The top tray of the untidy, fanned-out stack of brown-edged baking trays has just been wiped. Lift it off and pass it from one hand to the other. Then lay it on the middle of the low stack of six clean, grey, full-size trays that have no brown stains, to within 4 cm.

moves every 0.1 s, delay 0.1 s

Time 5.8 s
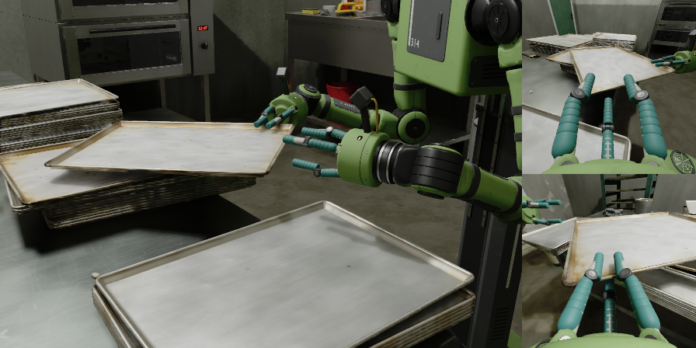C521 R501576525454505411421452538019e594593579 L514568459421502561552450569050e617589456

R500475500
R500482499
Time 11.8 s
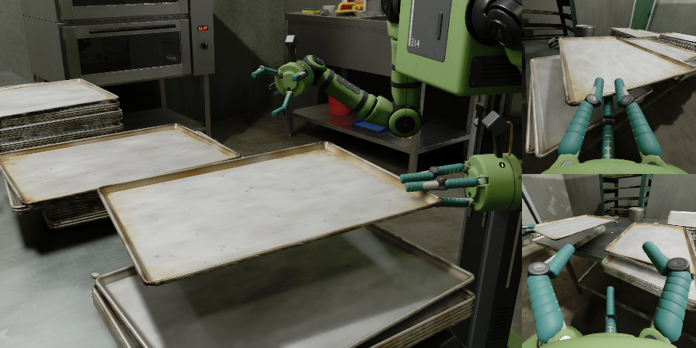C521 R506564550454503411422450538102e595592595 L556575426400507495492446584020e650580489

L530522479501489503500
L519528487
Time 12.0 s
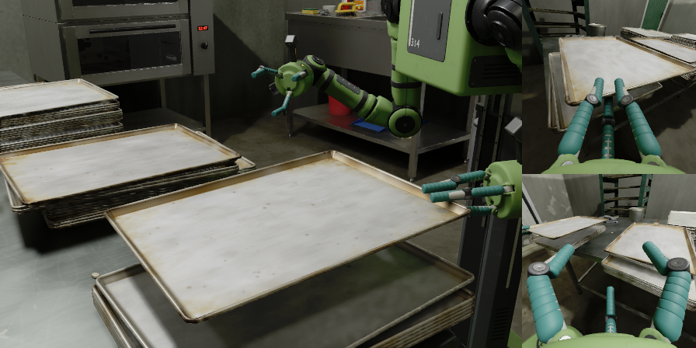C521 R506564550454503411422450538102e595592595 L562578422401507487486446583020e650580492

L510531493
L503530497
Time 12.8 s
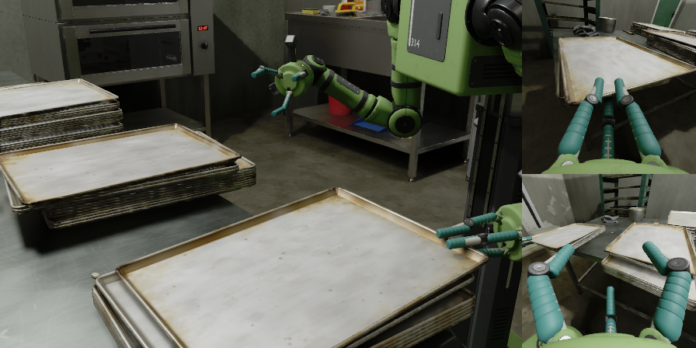C521 R506564550454503411422450538102e595592595 L565592418402506483483445582020e646582493

hold
hold
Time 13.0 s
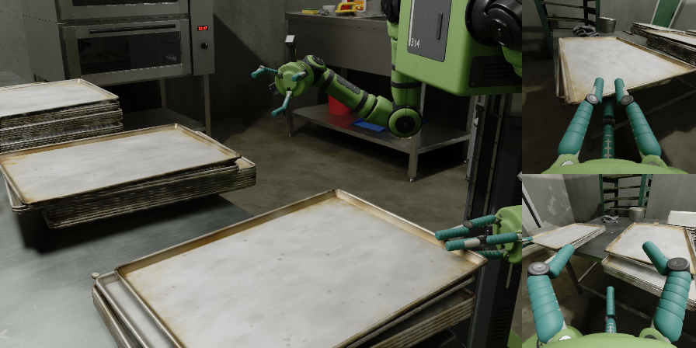C521 R506564550454503411422450538102e595592595 L565592418402506483483446582020e646582493

L500499500500500502516
hold
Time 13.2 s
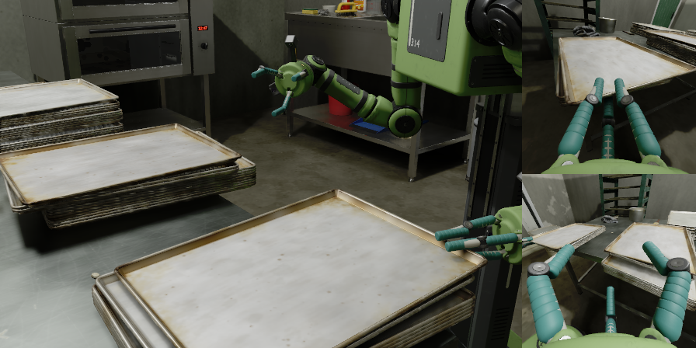C521 R506564550454503411422450538102e595592595 L565592418402506483483446582020e646582493

hold
L500501500
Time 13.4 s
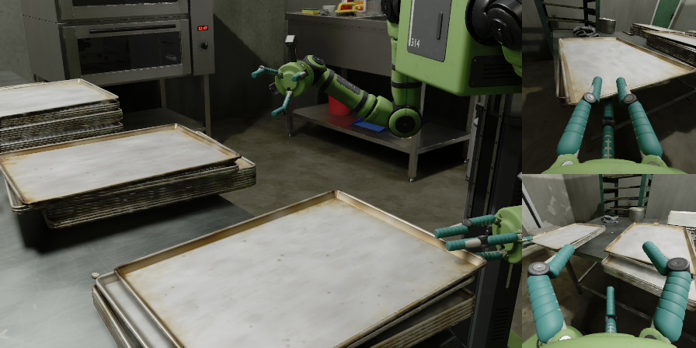C521 R506564550454503411422450538102e595592595 L565592418402505483483445582036e645583493

L501501500
L504500501
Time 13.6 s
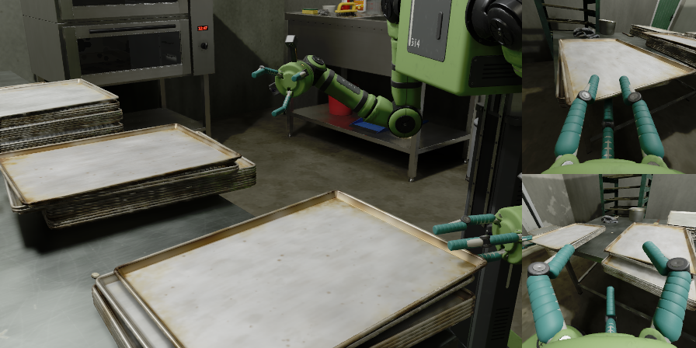C521 R506564551454503411422450538102e595592595 L565592418402504483484445582036e645583493

L510499502
L519498504
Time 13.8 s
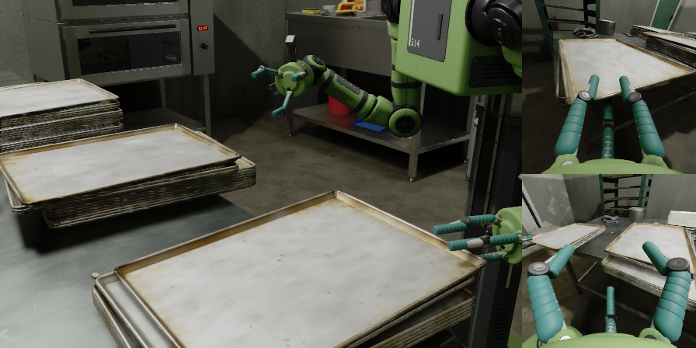C521 R506564550454503411422450538102e595592595 L565592418401504483484445582036e645582493

L527496505499500500524
L532492506
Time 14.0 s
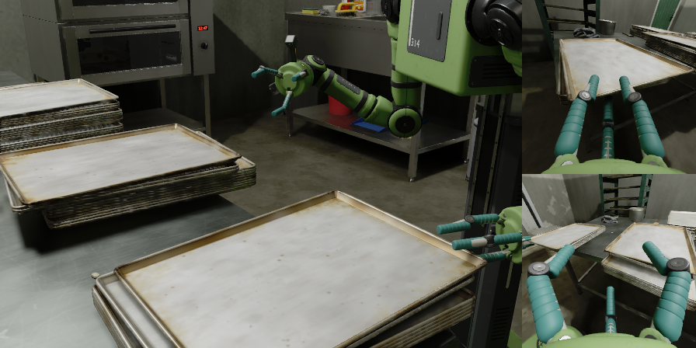C521 R506564550454503411422450538102e595592595 L568592419402504483483445582036e647581495

L534489506500500500540
L533485506500500500540
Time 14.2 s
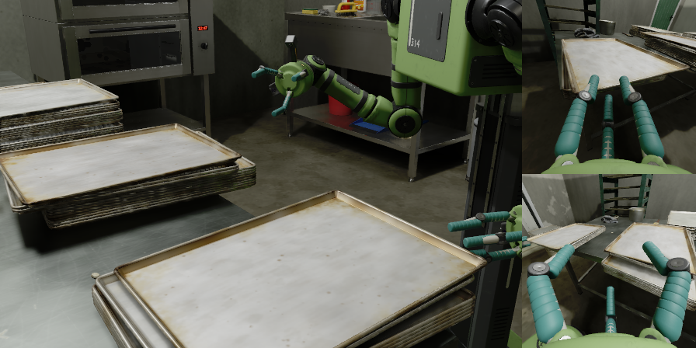C521 R506564550454503411422450538102e595592595 L573590420402504483483446582036e649579496

L530484505500500500540e512489510
L523485505500500500540
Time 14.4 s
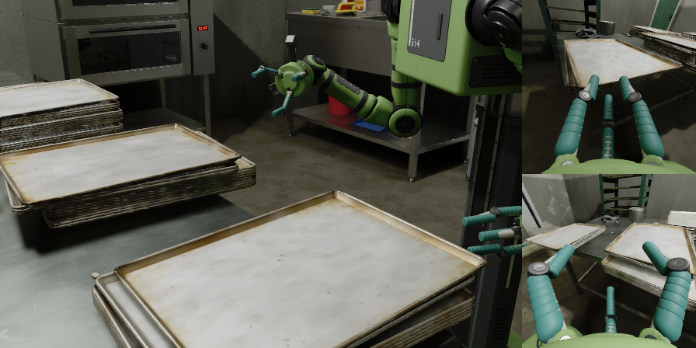C521 R506564550454503411422450538102e595592595 L578588420402504483483446582038e652577498

L517489503500500500540
L510493502500500500535
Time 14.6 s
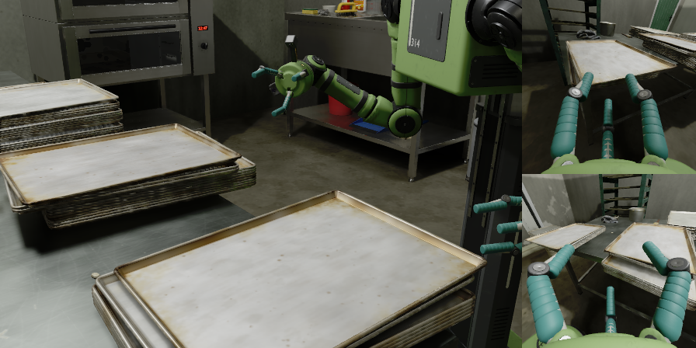C521 R506564551454503411422450538102e595592595 L582586421402505483483446582076e653576499

hold
hold
